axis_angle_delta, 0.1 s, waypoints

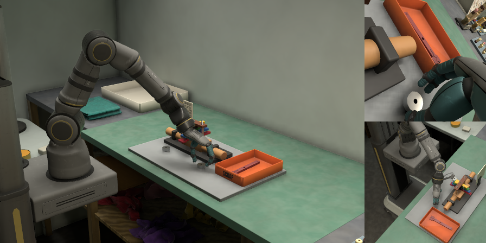R 436 -204 38, 0 0 -100, 34 -94 0, 38, tips 12 14 104, 20 64 106, 5 65 105. Base. Camera -522 -1301 711, 59 73 -34, 78 -63 -1

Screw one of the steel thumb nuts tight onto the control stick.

position: 0.0 0.0 -1.1; rotation: -0.27 0.07 0.96 0.4; gripper: 2.7; thumb: 0.0 0.5 0.0; index: 0.0 -0.6 0.0; middle: 0.0 -0.5 0.0
base: 0.1 0.0 0.0
